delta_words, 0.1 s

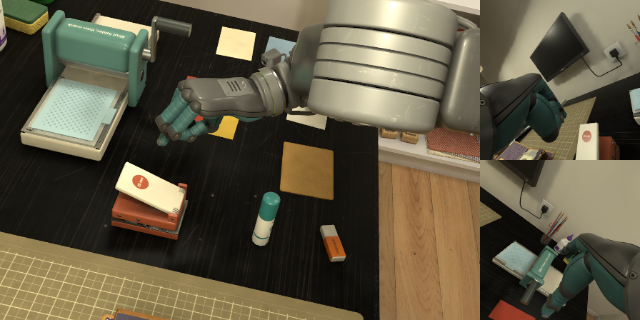R -37 427 865, -1 100 -1, -99 -1 11, 96, tips 15 -12 123, 21 106 124, 4 106 125, -13 107 122. L -16 562 592, -57 79 -24, 73 62 31, 0, tips 21 -44 80, 18 -45 123, 6 -43 75, -10 -40 66. Camera 1469, 11 70 71, 99 -15 0

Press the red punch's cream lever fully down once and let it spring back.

R right 0 L right 18 up 35 away 11 tipaway 0t501499500i499499500m500500500r500500500
